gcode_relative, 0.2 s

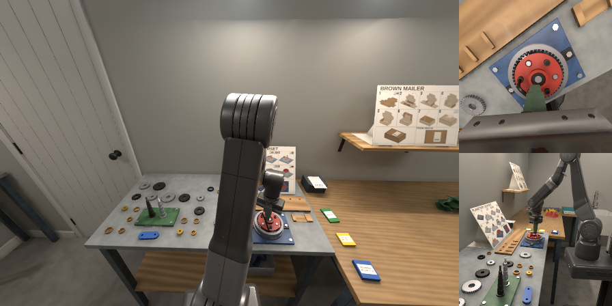R 384 -230 942, 1 0 -100, -57 -82 0, 0. Base. Camera -79 -10 1552, 87 -8 -48, -9 -100 0

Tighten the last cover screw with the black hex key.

G91 G1 X7.3 Y34.2 Z0.2 A0.1 B0.3 C-0.8 S0.0
